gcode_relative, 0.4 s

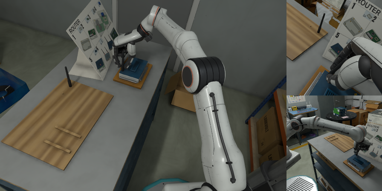R 335 -673 89, 5 15 -99, 97 -26 1, 6, tips 23 46 177, 23 82 178, 9 64 99, -14 58 88, -30 58 79. Camera 360 102 726, -14 -66 -74, -99 8 11

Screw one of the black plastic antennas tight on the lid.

G91 G1 X0.1 Y0.0 Z0.0 A0.0 B0.0 C0.0 S0.0
M100 (thumb) -15.6 8.1 0.1
M100 (index) 14.8 -7.7 0.0
